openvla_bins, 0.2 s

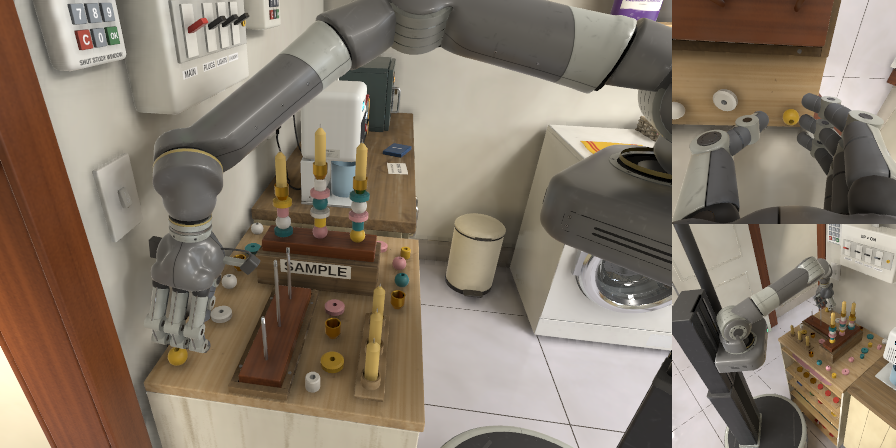R -235 165 696, -13 87 47, -16 45 -88, 41, tips 0 -33 176, 30 31 178, 0 31 178, -30 31 178. Base. Camera 564, 2 -87 -48

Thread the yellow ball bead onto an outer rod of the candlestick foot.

116 131 125 125 80 121 71 128 128 128 128 128 128 128 128 128 128 128 128 128 128 128
